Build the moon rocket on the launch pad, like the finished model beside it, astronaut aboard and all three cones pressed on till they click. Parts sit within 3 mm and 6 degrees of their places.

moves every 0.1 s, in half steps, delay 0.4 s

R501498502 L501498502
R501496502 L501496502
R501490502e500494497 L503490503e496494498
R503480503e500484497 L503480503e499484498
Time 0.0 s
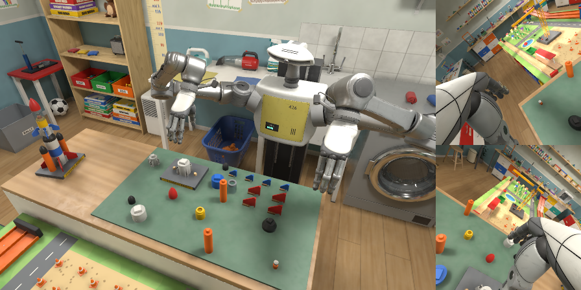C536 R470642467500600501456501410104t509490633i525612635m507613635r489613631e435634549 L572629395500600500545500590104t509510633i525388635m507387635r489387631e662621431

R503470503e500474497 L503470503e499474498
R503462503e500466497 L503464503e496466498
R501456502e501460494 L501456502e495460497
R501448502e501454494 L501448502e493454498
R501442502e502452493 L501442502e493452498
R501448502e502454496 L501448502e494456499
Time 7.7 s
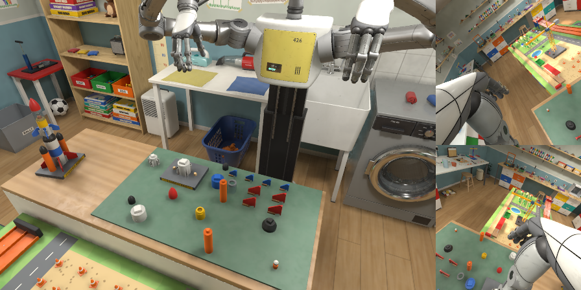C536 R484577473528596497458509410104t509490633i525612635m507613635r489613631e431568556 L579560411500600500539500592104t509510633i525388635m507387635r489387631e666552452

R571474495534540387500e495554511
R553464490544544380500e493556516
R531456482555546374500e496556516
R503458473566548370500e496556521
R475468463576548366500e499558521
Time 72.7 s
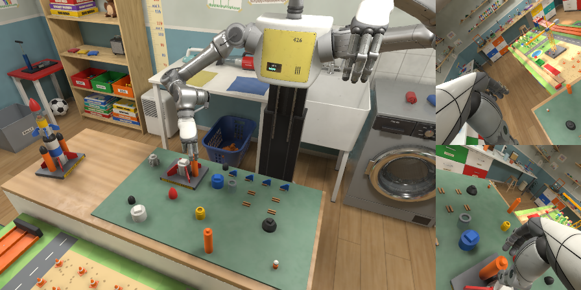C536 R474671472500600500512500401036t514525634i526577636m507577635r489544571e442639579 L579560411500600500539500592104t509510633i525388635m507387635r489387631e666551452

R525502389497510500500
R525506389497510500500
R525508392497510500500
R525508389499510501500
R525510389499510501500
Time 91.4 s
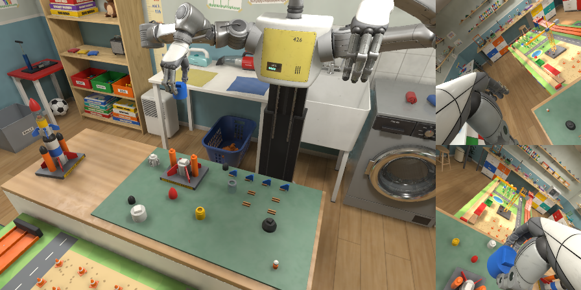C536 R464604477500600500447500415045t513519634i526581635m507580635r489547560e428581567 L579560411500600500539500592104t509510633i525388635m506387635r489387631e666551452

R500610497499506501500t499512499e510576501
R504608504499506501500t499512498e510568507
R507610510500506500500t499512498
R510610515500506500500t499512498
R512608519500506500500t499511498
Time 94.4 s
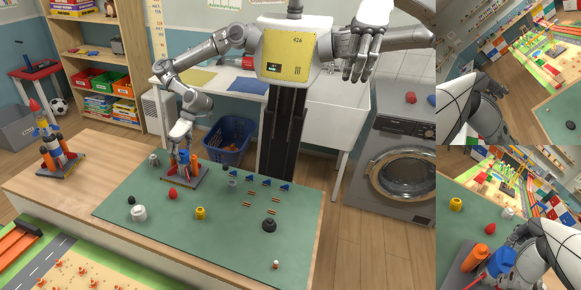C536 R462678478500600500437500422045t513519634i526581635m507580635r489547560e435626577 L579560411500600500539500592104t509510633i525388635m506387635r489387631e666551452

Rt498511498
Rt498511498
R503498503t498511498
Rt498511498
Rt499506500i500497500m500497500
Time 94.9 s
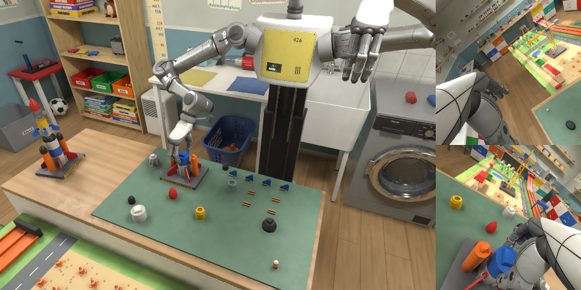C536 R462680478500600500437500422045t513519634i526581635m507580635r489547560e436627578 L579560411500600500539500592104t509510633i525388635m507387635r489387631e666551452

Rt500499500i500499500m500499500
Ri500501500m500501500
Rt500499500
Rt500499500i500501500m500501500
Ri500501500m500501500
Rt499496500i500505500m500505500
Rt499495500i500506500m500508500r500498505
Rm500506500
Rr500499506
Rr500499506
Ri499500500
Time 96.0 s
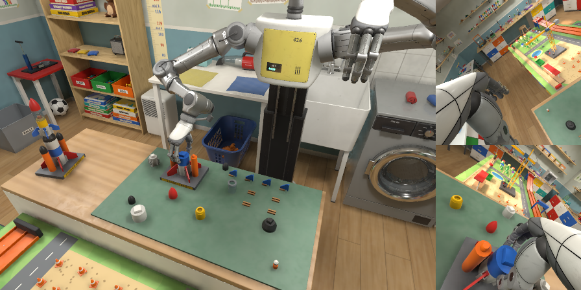C536 R462680478500600500437500422051t513516634i526584635m507583635r489547560e436627578 L579560411500600500539500592104t509510633i525388635m507387635r489387631e666551452

R501492501r500499503
R501482501r500499502
R500470503
R501462501
R509450503t501504500i500497500m500497500
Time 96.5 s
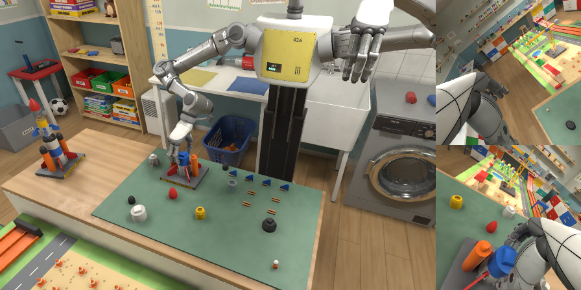C536 R462680478500600500437500422061t512512634i526589635m507589635r489544570e436627578 L579560411500600500539500592104t509510633i525388635m507387635r489387631e666551452

R521434506500496500500t501507500i500493500m500493500
R547436511500490500500t502510500i500490500m500490500e491474480
R576454516500486500500t501504500i500495500m500495500
R591482508500486500500t501503500i500496500m500496500
R592502493500486500500t500499500i500499500m500499500
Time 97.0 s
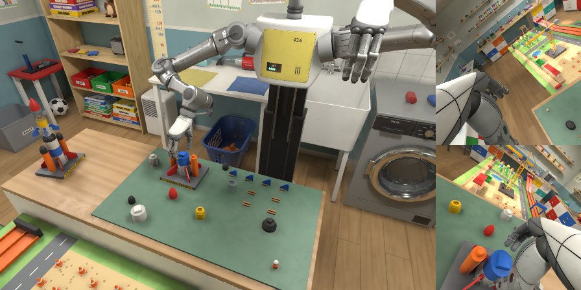C536 R462673478500600500437500422059t512513634i525588635m507588635r489543571e434624577 L579560411500600500539500592104t509510633i525388635m507387635r489387631e666551452

R591520481500486500500t500504500i500497500m500497500r500500499
R591530481500486500500t500500501i500499500m500499500r500501500e536548438
R590544491500486500500t500501500r500501500e538550451
R587558507500486500500t500501500r500500501e540554469
R576572524499486499500e537556499
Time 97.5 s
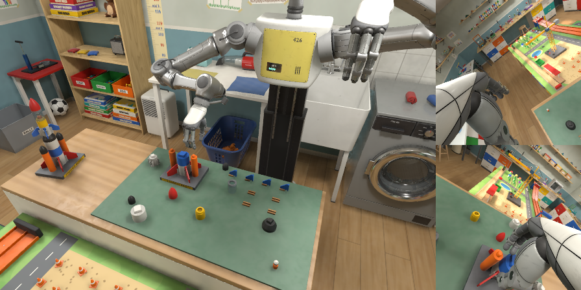C536 R480664480500600500445500416042t514521634i525579635m507579635r489543571e436625569 L579560411500600500539500592104t509510633i525388635m507387635r489387631e666551452

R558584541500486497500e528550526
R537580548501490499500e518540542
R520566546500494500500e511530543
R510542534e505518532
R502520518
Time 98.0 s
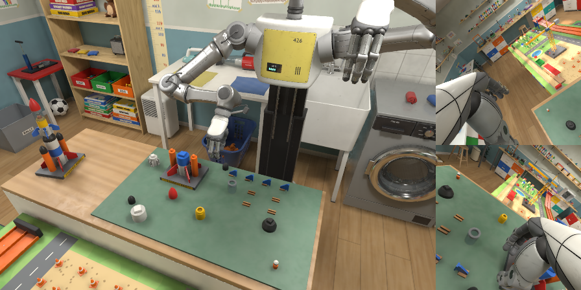C536 R502677479499600499456499410039t514523634i525578635m507578635r489544572e446639559 L579560411500600500539500592104t509510633i525388635m507387635r489387631e666552452

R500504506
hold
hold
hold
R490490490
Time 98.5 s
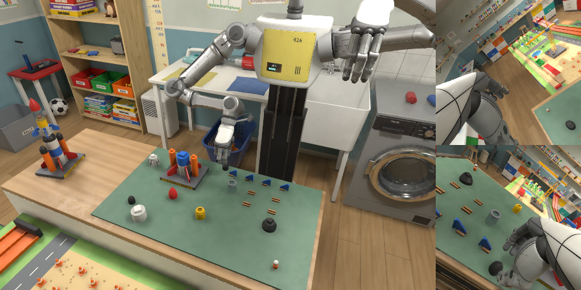C536 R507691488500600499461499408039t514523634i525578635m507578635r489543572e449646568 L579560411500600500539500592104t509510633i525388635m507387635r489387631e666552452

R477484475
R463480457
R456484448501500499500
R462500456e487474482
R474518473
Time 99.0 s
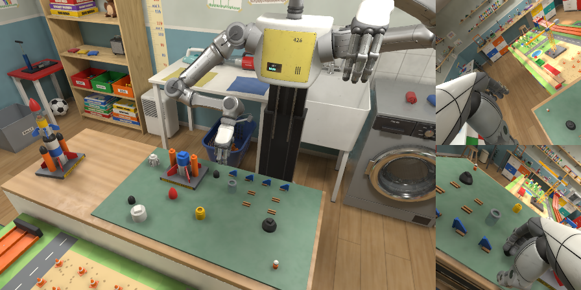C536 R507691487500600500461500408039t514523634i525578635m507578635r489543572e448645568 L579560411500600500539500592104t509510633i525388635m507387635r489387631e666552452

R490518490
R497506500
hold
hold
R500520500
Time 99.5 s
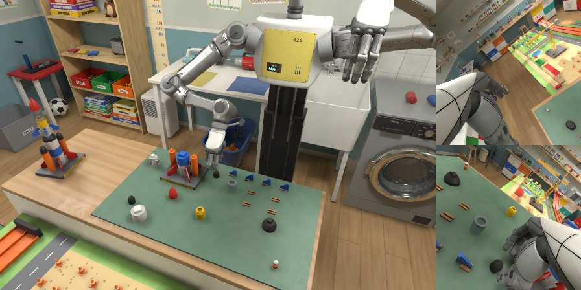C536 R497690476500600501461501408039t514523634i525578635m507578635r489543572e445640564 L579560411500600500539500592104t509510633i525388635m507387635r489387631e666551452

R500538500499500501500
R501540501
R500528503t500502500i500498500m500498500
R500520503t501505500i500495500m500495500
R500516503t501505500
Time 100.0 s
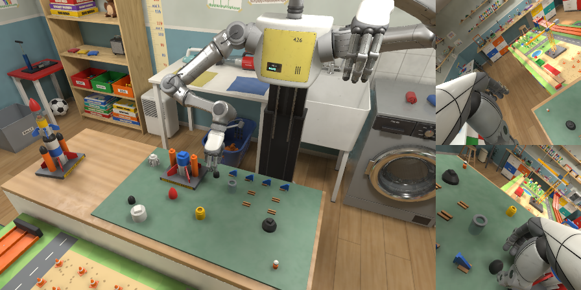C536 R497693476500600500461500408039t514523634i525578635m507578635r489543572e446641564 L579560411500600500539500592104t509510633i525388635m506387635r489387631e666551452

R501508501t501505500i500495500m500495500
Rt501504500i500495500m500495500
Rt501504500i500495500m500495500
Rt501504500i500495500m500495500
Rt500499500i500495500m500499500
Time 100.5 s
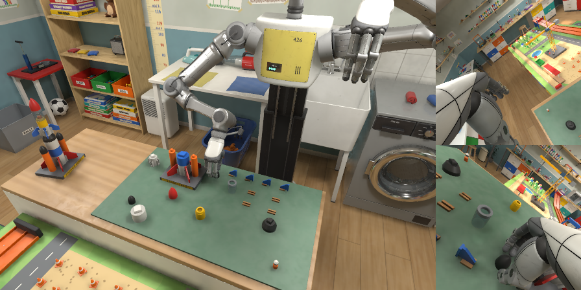C536 R497700476500600500461500408031t515527634i525574635m507574635r489543572e448644566 L579560411500600500539500592104t509510633i525388635m507387635r489387631e666551452

Rt500502499i500499499m500499499r500500499
Rt501508498i500498499m500497498r500500498
Rt501513497i499497499m500495498r500500497
Rt501509498i499497499m500496499r500500497
Rt501508498i499496499r500500497
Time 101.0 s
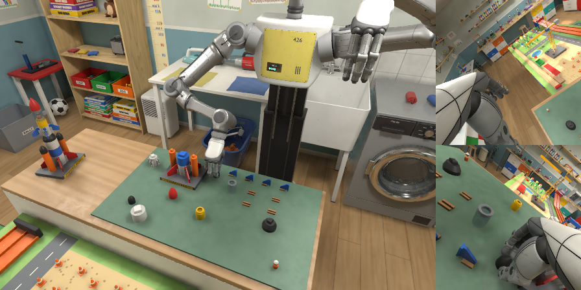C536 R497701476500600500461500408022t515530635i525568636m507569636r489543572e448645566 L579560411500600500539500592104t509510633i525388635m507387635r489387631e666551452

R501496501t500508498r500500497
R501484501t500508498r500500497
R500468503t500508498m500495498r500500497e488482489
R497442503500494500500t500508498r500501497e477466487
R493420499500490500500t500509498r500501497e470452485
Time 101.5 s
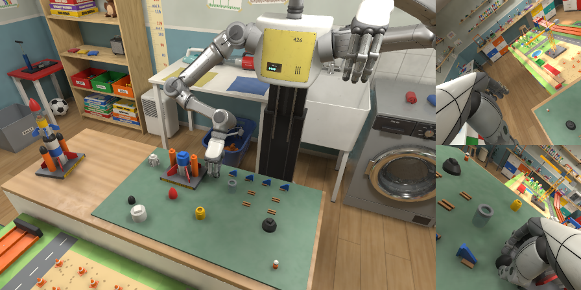C536 R497701476500600500461500408020t515532634i525568635m507568635r489544568e448645566 L579560411500600500539500592104t509510633i525388635m506387635r489387631e666551452

R481402485500484500500t501509498i500495499r500501497e461434483
R467394474500482500500t501511497i500495498m500494498r500501498e457416482
R448398476500480500500t501511497
R435408488500480500500t501512497i499494498r500502499
R425426507500480500500t501511497
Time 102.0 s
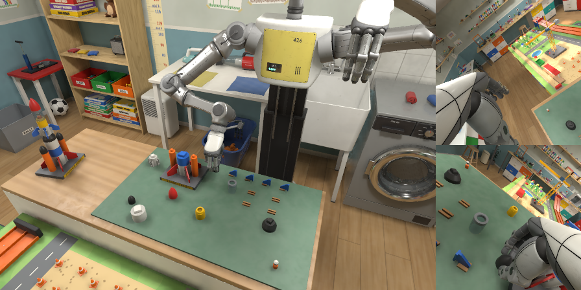C536 R496690476500600500464500407020t515532634i525568635m507568635r489544563e444639565 L579560411500600500539500592104t509510633i525388635m507387635r489387631e666552452

R426448518500482500500t501511497
R442484515500488500500t501511497
R463514504t501511497i499495499
R484520499t501511497
R496508499500500500500
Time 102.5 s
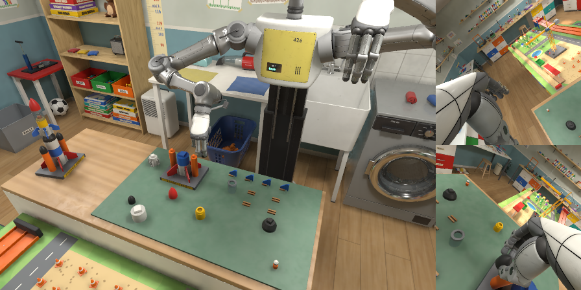C536 R483667472500600500481500402020t515532634i526567635m507568635r489547560e432616568 L579560411500600500539500592104t509510633i525388635m506387635r489387631e666551452

R501500501
hold
hold
hold
R501502501499500499500
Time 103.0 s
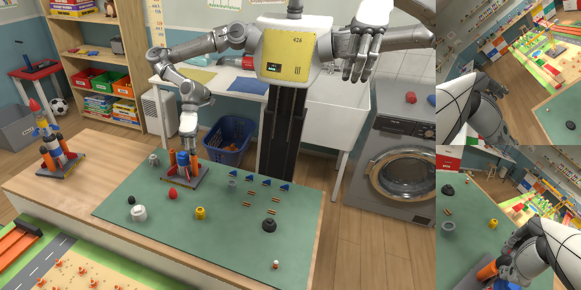C536 R474667473500600500486500401020t516532634i526567635m507568635r489547560e430611574 L579560411500600500539500592104t509510633i525388635m507387635r489387631e666551452

R503504503496500499500
R503506503
R503506503499500499500
R501508501
R501510501
